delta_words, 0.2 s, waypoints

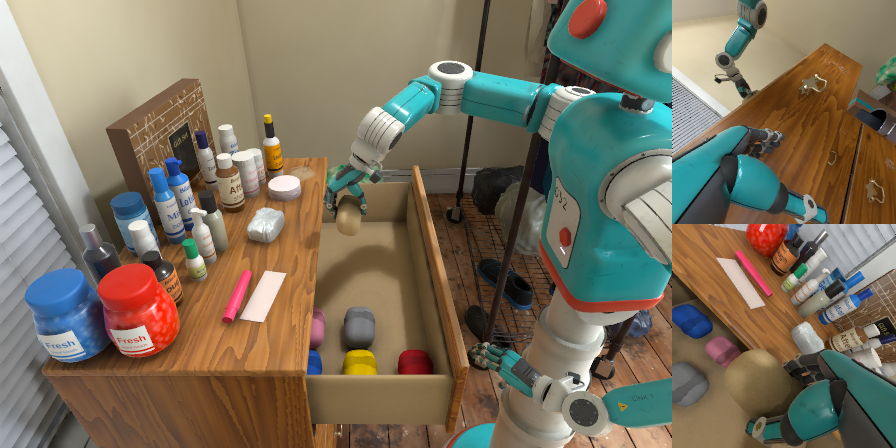R -1 448 656, 11 99 -11, -99 12 8, 40, tips 11 0 82, 14 50 83, 3 51 83, -8 50 80, -18 57 73. L 240 654 467, -45 73 51, 49 68 -55, 63, tips 10 8 81, 14 -69 82, 3 -70 83, -8 -70 80, -19 -69 68. Camera 699, -3 58 81, 100 5 0

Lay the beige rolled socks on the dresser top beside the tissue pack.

R left 38 up 1 near 17 tipleft 1 close 15t500528497i500482495m500491497r500495499l500500500 L left 7 up 9 away 1 tipaway 3 tipleft 3
